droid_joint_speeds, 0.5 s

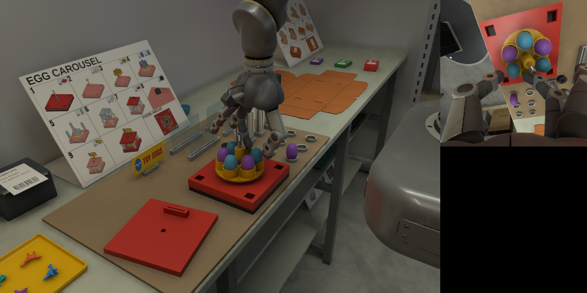R joints 26 28 10 127 -20 28 0, 465 -124 913, 2 -1 -100, 97 -22 2, 37, tips 0 -31 176, 30 118 163, 0 29 178, -30 112 167. Torso joints 820. Base. Camera 87 510 1314, 53 -70 -48, -81 -59 -4

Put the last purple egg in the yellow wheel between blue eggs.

[0.62, 0.02, 0.23, -0.13, -0.14, 0.16, -0.95, 0.76, 0.000, 0.000, 0.000, 0.000, 0.006, -0.005, 0.000, 0.000, 0.000, 0.000, 0.015, -0.013, 0.000, 0.000, 0.000, 0.000]
